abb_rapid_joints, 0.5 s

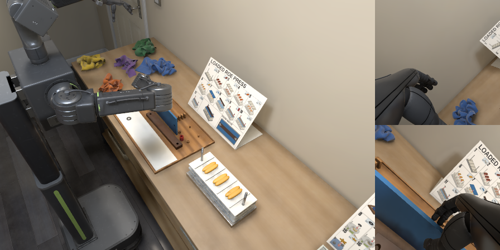R joints 84 19 -112 102 39 -70 101, 510 -5 123, 0 -1 -100, 100 1 0, 31, tips 12 17 105, 20 61 105, 5 61 105, -8 34 56, -18 33 50. L joints 138 79 -115 113 83 -64 31, 512 347 452, 20 -2 -98, -98 9 -20, 81, tips 13 10 103, 18 -89 104, 3 -90 105, -11 -90 102, -24 -88 86. Torso joints 861. Base. Camera 10 -1002 1082, 39 58 -71, 83 -55 0
T_ROB_R: MoveAbsJ [83.8,18.7,-112.4,101.9,38.8,-70.3,101.0], vmax, fine, tool0;
T_ROB_R: g_MoveTo 30.7;
T_ROB_R: Set_thumb [12.4,17.5,104.5];
T_ROB_R: Set_index [19.9,60.8,105.4];
T_ROB_R: Set_middle [5.2,60.9,105.2];
T_ROB_R: Set_ring [-8.2,33.7,55.5];
T_ROB_R: Set_little [-17.8,32.8,50.1];
T_ROB_L: MoveAbsJ [137.6,78.7,-115.0,113.0,83.0,-64.0,31.5], vmax, fine, tool0;
T_ROB_L: g_MoveTo 80.6;
T_ROB_L: Set_thumb [12.6,10.3,103.3];
T_ROB_L: Set_index [17.7,-89.0,104.2];
T_ROB_L: Set_middle [3.3,-89.5,105.2];
T_ROB_L: Set_ring [-10.5,-90.1,102.1];
T_ROB_L: Set_little [-23.7,-87.9,85.7];
Set_torso [861.0];
Set_base [0.0,0.0,0.0];

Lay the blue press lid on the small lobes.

T_ROB_R: MoveAbsJ [83.7,19.1,-112.5,102.1,38.3,-70.2,101.1], vmax, fine, tool0;
T_ROB_R: g_MoveTo 30.6;
T_ROB_R: Set_thumb [12.6,17.5,104.6];
T_ROB_R: Set_index [19.9,60.9,105.4];
T_ROB_R: Set_middle [5.2,61.2,105.4];
T_ROB_R: Set_ring [-8.3,33.0,55.4];
T_ROB_R: Set_little [-17.1,32.9,50.1];
